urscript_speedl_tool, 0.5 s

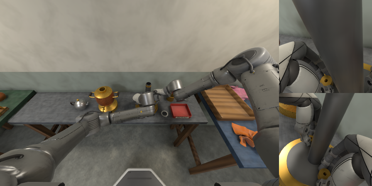R 116 630 501, -18 96 -20, -77 -1 64, 16, tips 16 34 134, 25 65 135, 6 68 136, -11 61 131. L 9 628 499, 18 96 21, 76 0 -65, 16, tips 16 -36 133, 25 -67 135, 7 -70 135, -11 -64 131. Base. Head 0 46. Camera 684, 0 72 69, 100 0 0

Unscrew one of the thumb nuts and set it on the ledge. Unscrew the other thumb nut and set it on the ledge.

speedl(in_tool([0.002, -0.003, 0.000, 0.00, 0.00, 0.03]), a=5) # right
rq_move(213) # right
set_thumb([0.000, -0.030, 0.008]) # right
set_index([0.002, 0.019, 0.007]) # right
set_middle([0.000, 0.016, 0.005]) # right
set_ring([0.000, 0.002, 0.000]) # right
speedl(in_tool([0.001, 0.003, 0.000, -0.02, -0.01, 0.03]), a=5) # left
rq_move(213) # left
set_thumb([0.000, 0.026, 0.009]) # left
set_index([0.002, -0.018, 0.006]) # left
set_middle([0.001, -0.012, 0.004]) # left
set_ring([0.000, -0.004, 0.000]) # left
set_base([0.000, 0.000, 0.000])
set_head([0.00, 0.00])
